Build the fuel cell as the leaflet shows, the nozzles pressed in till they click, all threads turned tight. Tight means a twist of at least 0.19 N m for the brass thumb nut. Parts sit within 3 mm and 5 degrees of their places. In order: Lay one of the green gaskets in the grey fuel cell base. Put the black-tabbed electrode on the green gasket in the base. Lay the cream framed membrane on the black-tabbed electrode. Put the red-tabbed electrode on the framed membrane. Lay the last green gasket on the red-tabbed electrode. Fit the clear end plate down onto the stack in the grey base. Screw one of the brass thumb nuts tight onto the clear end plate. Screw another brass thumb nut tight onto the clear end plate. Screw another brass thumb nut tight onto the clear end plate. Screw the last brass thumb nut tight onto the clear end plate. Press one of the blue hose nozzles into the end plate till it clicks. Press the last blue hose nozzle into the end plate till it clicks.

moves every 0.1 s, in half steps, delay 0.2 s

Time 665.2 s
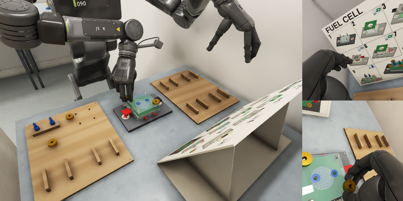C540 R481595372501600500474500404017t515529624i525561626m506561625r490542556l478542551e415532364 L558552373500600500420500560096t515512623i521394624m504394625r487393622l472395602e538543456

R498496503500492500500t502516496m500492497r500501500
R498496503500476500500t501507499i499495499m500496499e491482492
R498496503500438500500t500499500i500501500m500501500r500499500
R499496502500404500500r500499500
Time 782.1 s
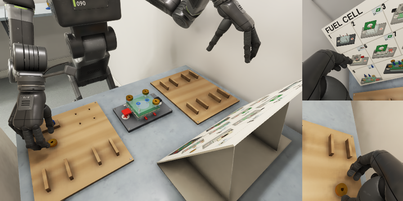C540 R426600328500600500506500400036t515521624i524572625m506572625r490540566l479539559e373589400 L558552373500600500420500560096t515512623i521394624m504394625r487393622l472395602e538543456

hold
R501498503
R502498504
hold
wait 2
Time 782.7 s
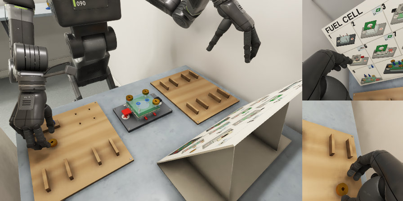C540 R426600329500600500506500400036t515521624i524572625m506572625r490540566l479539559e373589400 L558552373500600500420500560096t515512623i521394624m504394625r487393622l472395602e538543456

R499512502
R498526503499500497500
R498532503
R498526503
R499516502
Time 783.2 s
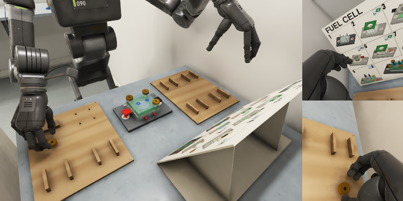C540 R426602329500600500506500400036t515521624i524572625m506572625r490540566l479539559e373589402 L558552373500600500420500560096t515512623i521394624m504394625r487393622l472395602e538543456

hold
hold
hold
Rt500504500i500496500m500496500
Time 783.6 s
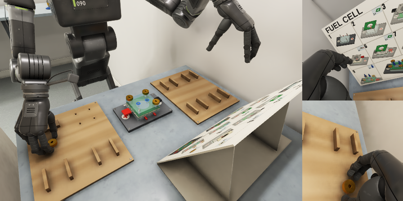C540 R426606329501600500506500400036t515521624i524572625m506572625r490540566l479539559e372590404 L558552373500600500420500560096t515512623i521394624m504394625r487393622l472395602e538543456

hold
Rt500504500i500496500m500496500
Rt500503500i500496500m500496500
Rt500503500i500496500m500496500
Rt500503500i500496500m500496500
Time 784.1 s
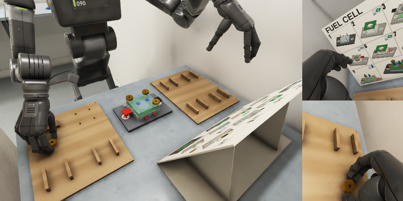C540 R426606329501600500506500400027t515526624i524568625m506568625r490540566l479539559e372590404 L558552373500600500420500560096t515512623i521394624m504394625r487393622l472395602e538543456

Rt500504500i500496500m500496500
Rt500504500i500496500m500496500
Rt500499500i500501500m500498500
Rt501506498i499498499m500498499
Rt501513496i499494498m500496498r500500497l500500498
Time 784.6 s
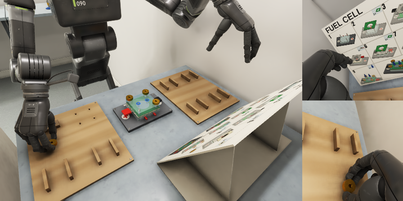C540 R426606329501600500506500400020t515528624i524563626m506563625r490540566l479539559e372590404 L558552373500600500420500560096t515512623i521394624m504394625r487393622l472395602e538543456

Rt502518495i499492498m500493497
Rt501516496i499491498r500500497l501500497
R499494502r500500497
R499478502500498500500m499492497r500500497l501501498
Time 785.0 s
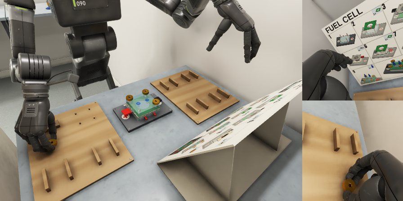C540 R426606329501600500506500400018t515530624i524564625m506562625r490540564l479539558e372590404 L558552373500600500420500560096t515512623i521394624m504394625r487393622l472395602e538543456

R499456502500494500500i499491497r500500497l500500498
R501432503500484500500r500500497l500500498
R505414503500474500500
R514418507500466500500m500494497r500501498l500501498
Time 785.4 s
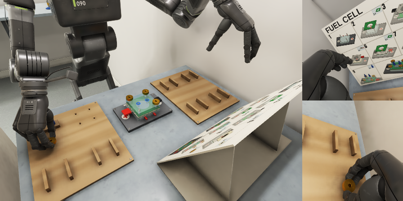C540 R426601329501600500509500400017t515530624i524563625m506562625r490540560l479540555e372589400 L558552373500600500420500560096t515512623i521394624m504394625r487393622l472395602e538543456

R526440515500460500500
R539466521500458500500
R546480524500460500500t502516495r499501499l500501498
R553490526500460500500
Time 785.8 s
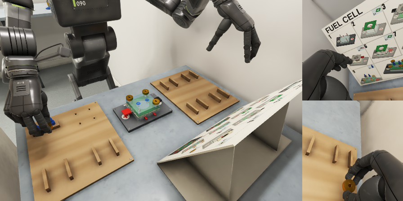C540 R429588330500600500529500404017t515530624i524563625m506561625r491541558l479540553e372585394 L558551373500600500420500560096t515512623i521394624m504394625r487393622l472395602e538543456

R554496527500460500500
R554498527500460500500r500501499
R554498527498458499500
R553498526499460497500
